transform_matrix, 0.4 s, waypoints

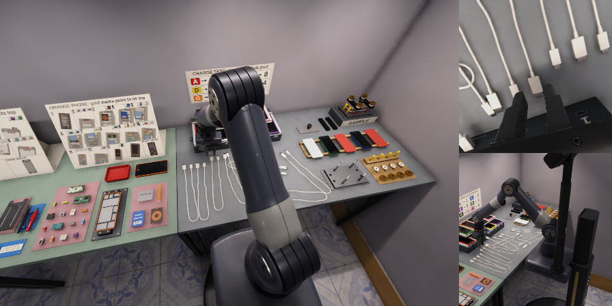R 550 128 56, -1 0 -100, 8 100 0, 23. Base. Head -11 52. Camera 15 140 735, 60 -12 -79, -19 -98 0
matrix: -0.997 0.081 -0.008 0.550 0.081 0.997 0.000 0.128 0.008 -0.001 -1.000 0.056; gripper: 0.023
base: 0.000 0.000 0.000
head: -0.190 0.909

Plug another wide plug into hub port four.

matrix: -0.997 0.081 -0.008 0.549 0.081 0.997 0.000 0.127 0.008 -0.001 -1.000 0.012
head: -0.191 0.908
